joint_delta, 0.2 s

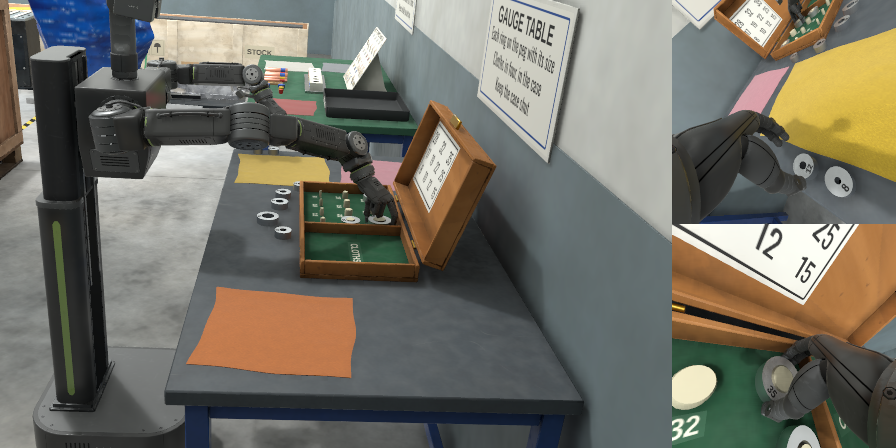R joints 99 9 -124 51 -101 65 -92, 708 -143 25, 0 0 -100, 79 -62 0, 56, tips 13 6 104, 20 75 105, 5 75 105, -8 35 47, -18 35 43. L joints 110 100 -108 103 108 -61 -36, 417 464 65, 0 0 -100, -82 57 0, 50, tips 13 -8 105, 20 -71 105, 5 -70 105, -8 -34 56, -18 -33 50. Torso joints 649. Base. Camera 471 -1783 703, 7 92 -39, 100 -5 7

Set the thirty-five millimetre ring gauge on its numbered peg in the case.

R500500500501499500501505t500497500i500501500m500504500r500500500l500500500 L500500500500500500500501t500500500i500500500m500500500r500500500l500500499 B500500500
